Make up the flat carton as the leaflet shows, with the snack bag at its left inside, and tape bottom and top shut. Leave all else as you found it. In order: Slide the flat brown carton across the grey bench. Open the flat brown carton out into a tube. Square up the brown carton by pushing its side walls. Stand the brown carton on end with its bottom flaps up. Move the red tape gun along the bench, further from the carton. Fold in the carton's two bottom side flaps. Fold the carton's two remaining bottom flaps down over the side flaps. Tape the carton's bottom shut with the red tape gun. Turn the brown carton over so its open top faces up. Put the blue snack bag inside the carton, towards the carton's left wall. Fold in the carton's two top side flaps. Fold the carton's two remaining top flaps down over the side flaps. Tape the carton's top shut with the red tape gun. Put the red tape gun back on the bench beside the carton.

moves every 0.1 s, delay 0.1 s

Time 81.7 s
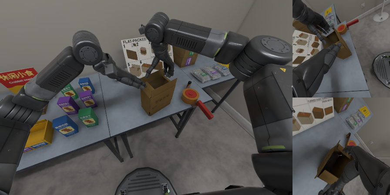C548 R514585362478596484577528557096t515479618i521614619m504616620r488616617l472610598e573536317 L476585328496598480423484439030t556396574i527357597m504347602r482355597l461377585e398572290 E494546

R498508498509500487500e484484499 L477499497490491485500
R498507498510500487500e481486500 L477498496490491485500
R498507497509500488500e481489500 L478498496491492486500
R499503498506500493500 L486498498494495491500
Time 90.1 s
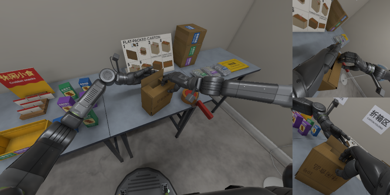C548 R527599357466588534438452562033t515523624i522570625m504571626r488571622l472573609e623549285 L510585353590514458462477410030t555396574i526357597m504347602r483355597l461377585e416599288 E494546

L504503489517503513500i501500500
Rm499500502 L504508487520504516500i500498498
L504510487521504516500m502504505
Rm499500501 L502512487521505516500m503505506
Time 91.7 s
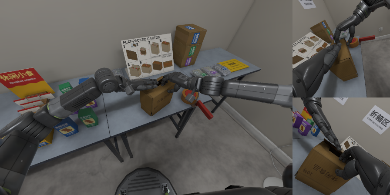C548 R527600357466588534438452562033t515523624i521570626m504570625r488571622l472573609e623549285 L496603341525597503433519429030t555396574i527357597m505345600r482355598l461377585e401583289 E494546

L489505497509506525500
Rm500501501 L496500497504502526500
L501495496499498527500
L504492496496495528500
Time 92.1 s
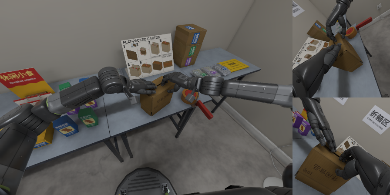C548 R527600357466588534438452562032t515524624i521570626m504571626r488571622l472573609e623549285 L493604341493599513425504434029t555396574i527357597m505348604r482355598l461377585e407575296 E494546

L505491496495495528500m502508508
Rm500499501 L505493496494495529500i500499499m502507508e548465524
L504496496493495527500i500499498m503507507
Rm500498500 L501500497494496520500i502499499
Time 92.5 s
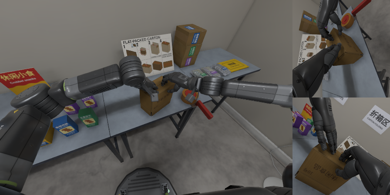C548 R527600357466588534438452562033t515524624i521570626m504573626r488571622l472573609e623549286 L494598340460591509434478429030t555396574i525355596m502347603r482355598l461377585e423561306 E494546

Rt500499500 Li503500499m505507507
Rm500496499 Li504501501
Lm506508508
Rm500495499 Li505501501m507508508
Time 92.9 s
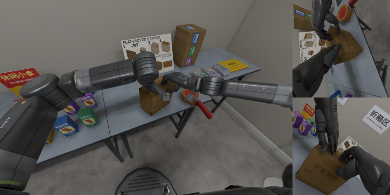C548 R527600357466588534438452562034t515523624i521570626m504573626r488571622l472573609e622549286 L494596339451587507438472427031t555396574i524355595m502347602r482355598l461377585e426560307 E494546

R501499501499498499500 Li505503502
R503492502499495499500i501500499m500495499 Li505502501
R510487501499496493500m500495499 Li505503502m507507507
R520488497501501483500m500499500 Li505502500
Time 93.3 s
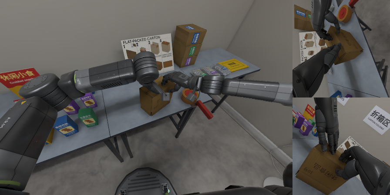C548 R528598357466588532435453560031t515523624i521570625m504568625r488571622l472573609e622542285 L495596339452587508438472427030t555396574i525356596m503348603r482355598l461377585e426559306 E494546

R529492492501505475500m500502500e502472488 L496509499i505503501
R532497490500506471500e505489489 Li505501499m506506506
R533499489498505469500e503496494 Li504502500m506506506
R533500489496503468500e501500499 Li504504503
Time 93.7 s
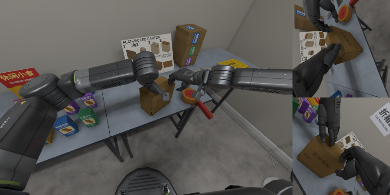C548 R541596354499594534427476564032t515523624i522570625m504570625r488571622l472573609e623535281 L494596339452587508438472427030t555396574i527355594m504347603r482355598l461377585e426560306 E494546

R532502490493500469500e498497503 Li504504503
R531504490490498470500e494493507 Li504503503
R530505490488496471500e492494510 Lm506506506
R529506490487495472500 Li504503504
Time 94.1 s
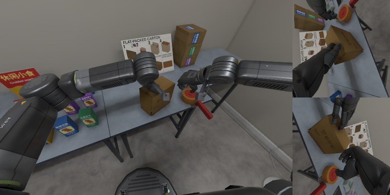C548 R556597349538589525424515563032t515523624i522570625m504570625r488571622l472573609e621534283 L494596339452587508438472427030t555396574i527356593m504347602r482355598l461377585e426560306 E494546

R528508491485493474500
R528510491483492475500e488495514 Li503503505
R527511491481490477500e488500515
R525512491479489479500e489502515 Li503504505
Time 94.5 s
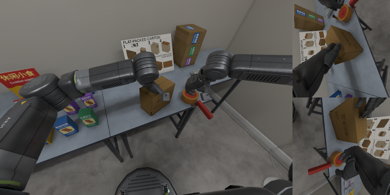C548 R570600345566574513431554548032t515523624i522570625m504570625r488571622l472573609e617532289 L495596339452587508438472427030t555396574i527355594m505347602r482355598l461377585e426559306 E494546

R524513491478488482500e487500515 Lm506505506
R523515491477487483500e489507515 Li503504505
R523514492476487485500e492511513 Li502504506m505505505
R522514492475487488500 Lm505504504
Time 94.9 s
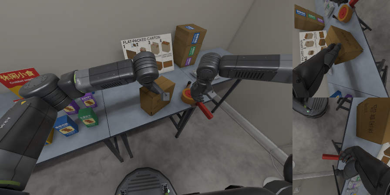C548 R580605340582557506443580516032t515523624i522570625m504570625r488571622l472573609e613534294 L495596339452587508438472427031t555396574i527355594m505347603r482355598l461377585e426560306 E494546

R521514492474486490500 Li502505507m505504503
R521515492473486490500 Lm505504504
R516511494479489493500 Li503506507m505505504
R508506497489494496500
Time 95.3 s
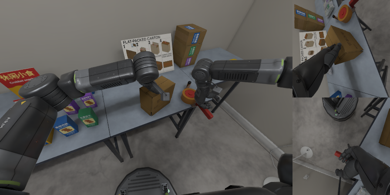C548 R590610337589546503456586475032t515523624i522570625m504570625r488571622l472573609e609538299 L495596339452587508438472427030t555396574i527355596m504347602r482355598l461377585e426560306 E494546

R501501499497498499500 Li503509509
R499499501 Lm505504504
Li503508508
Ri499501501 Li503506505m505503504
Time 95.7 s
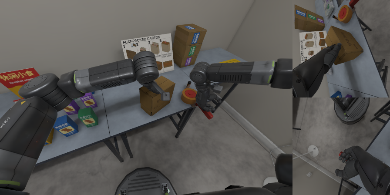C548 R591611337589545503458585469032t515523624i522570625m504570625r488571622l472573609e608538299 L495596339452587508438472427029t555396574i527356596m505348603r482355598l461377585e426559306 E494546

Rt515506500i500512501m500505502r500501500 Li503505505
Rt540526492i502533498m500522504r499512502l499504500 Li503506506
Rt550546477i504554485m500556496r497539498l494519497
Rt535559461i505557473m500568482r496557488l491534489
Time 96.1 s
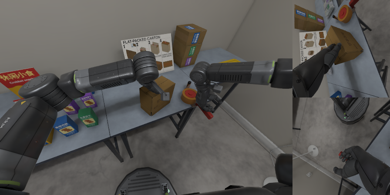C548 R591611337589545503458585469037t544537622i522593625m504585629r487579623l472575609e609538299 L495596339452587508438472427030t555396574i527355595m505347603r482355598l461377585e426560306 E494546

Rt501559455i503536478m501555476r497552480l491537482 Li503507508m505503504
Rt489538471i501514489m501523485l494527483 Lm505503503
Rt492516487i501506494m501510491r499514488 Li503508508
Rt497504497i500495503m500500499r499507494l499506494 Li503508508
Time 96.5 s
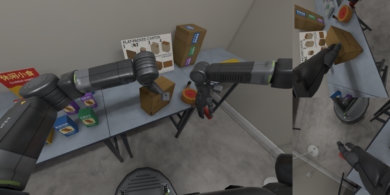C548 R591611337589545503458585469027t560601576i526639602m504648608r483637605l461616591e609538299 L495596339452587508438472427030t555396574i527355596m505348604r482355598l461377585e426559306 E494546

Rt501498501i498473512m500483510r500494504l500501499 Li503508508m505502501
Rt501497503i497451510m500455514r502468513l502485508
Rt504495503i498455500m500446504r504448508l505467509 Lm505501500
Rt505496502i499469492m500457494r503452497l506457502 Lm505501499
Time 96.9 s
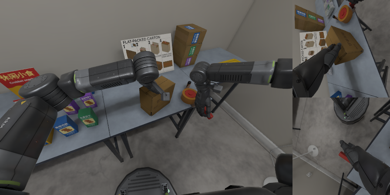C548 R591611337589545503458585469000t560600577i524601613m505617620r484619613l462610595e608538299 L495596339452587508438472427029t555396574i527356596m505349605r482355598l461377585e426559306 E494546

Rr502472493l504469495 Lm505501499
Rt502498502m500492496l502483494 Li503508508m505501498
Rr500495498l501493497 Lm505500497
R499503500 Lm505500497
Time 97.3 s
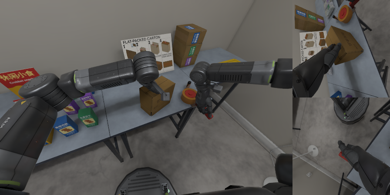C548 R591611337589545503458585469000t565596579i523581605m505585611r487581607l468571592e608538299 L495596339452587508438472427030t555396574i527356596m505348603r482355598l461377585e426559306 E494546

R499520500500502500500 Li503508509m504502499
R499540500500503500500e496525508 Li503509510m503501499
R499551500499503500500 Lm503501501
R500551501500503500500 Lm502501502
